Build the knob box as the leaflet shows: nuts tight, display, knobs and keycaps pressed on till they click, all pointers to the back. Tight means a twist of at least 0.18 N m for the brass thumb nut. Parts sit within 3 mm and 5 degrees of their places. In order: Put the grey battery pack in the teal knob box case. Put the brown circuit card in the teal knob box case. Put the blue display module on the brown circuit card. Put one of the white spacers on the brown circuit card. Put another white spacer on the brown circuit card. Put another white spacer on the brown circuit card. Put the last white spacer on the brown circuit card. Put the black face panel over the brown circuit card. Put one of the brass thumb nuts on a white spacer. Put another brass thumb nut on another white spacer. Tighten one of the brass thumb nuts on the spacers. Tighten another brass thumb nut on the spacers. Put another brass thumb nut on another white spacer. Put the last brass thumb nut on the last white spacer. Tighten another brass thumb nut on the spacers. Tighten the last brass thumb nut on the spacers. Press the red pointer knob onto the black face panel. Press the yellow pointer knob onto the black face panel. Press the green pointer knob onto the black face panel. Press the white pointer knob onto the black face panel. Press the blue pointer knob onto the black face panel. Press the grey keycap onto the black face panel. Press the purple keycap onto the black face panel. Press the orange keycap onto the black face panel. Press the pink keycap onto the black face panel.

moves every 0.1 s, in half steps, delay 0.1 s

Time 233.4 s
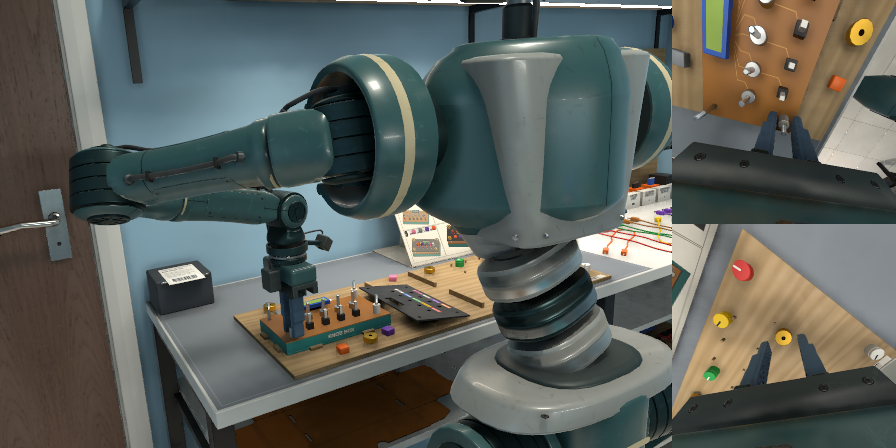C513 R605599576501600501597499476038e650524520 L474598472500600500553500415020e426522419

L500456500
L503460508500494500503e497480503
L507470522500482500500e502484521
L515482546500460500503e509494546
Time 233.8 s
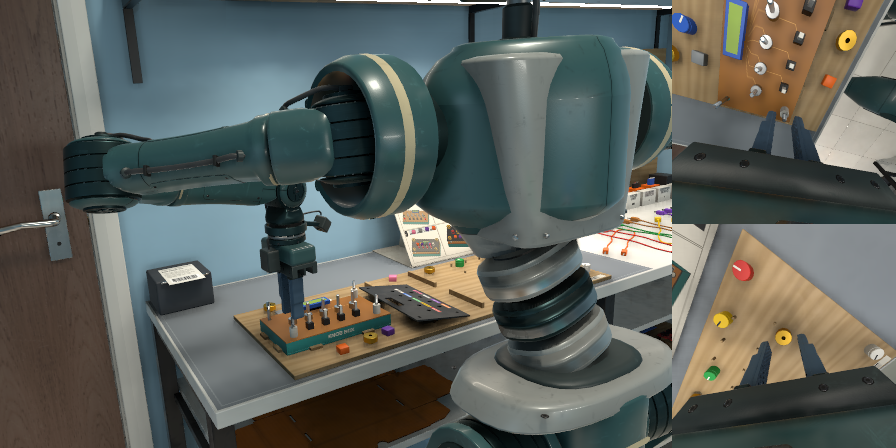C513 R605599576501600501597499476038e650523520 L474590473500600500556500417023e425519419

L525492574500434500500e522506577
L533498595500416500500e531510593
L535502602500410500500
L535504602500408500500
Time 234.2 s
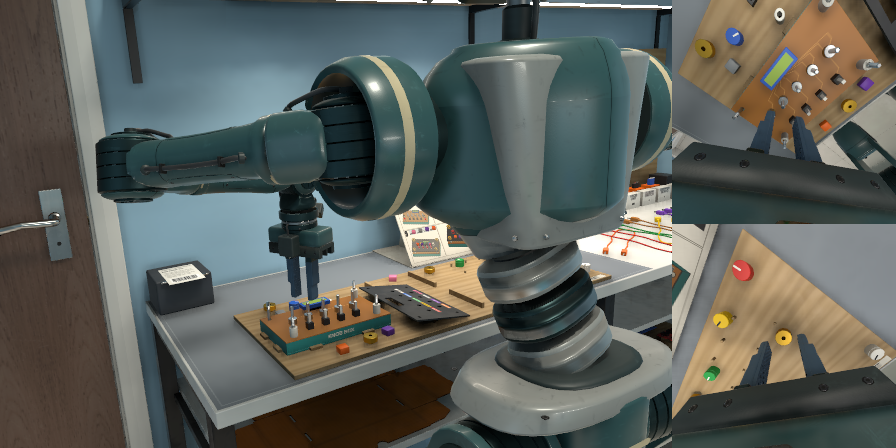C513 R605600576501600501597499476038e650524520 L479588489500600500588500453027e429519433

L534510599501408501500
L533520598501412501500
L531532588503422500500
L523538567503440500500
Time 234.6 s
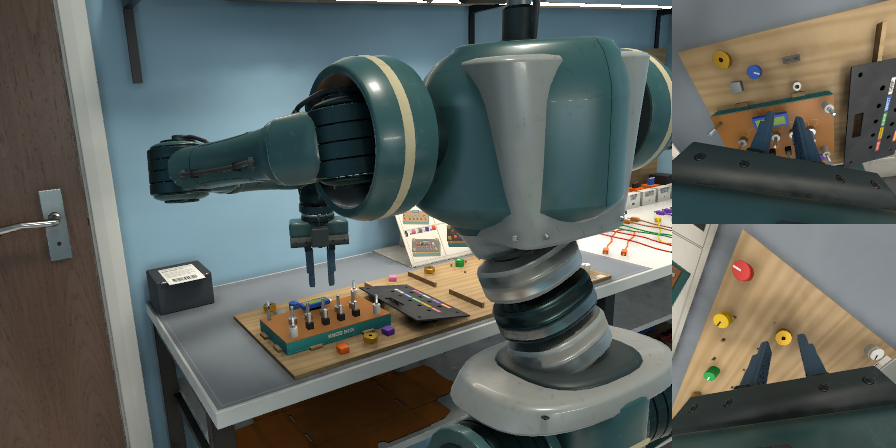C513 R605599577501600501597499476038e650524520 L486592510500600499599500515027e439523451

L510536536503466500500
L502526513e512508511
L500514503500498500500
hold
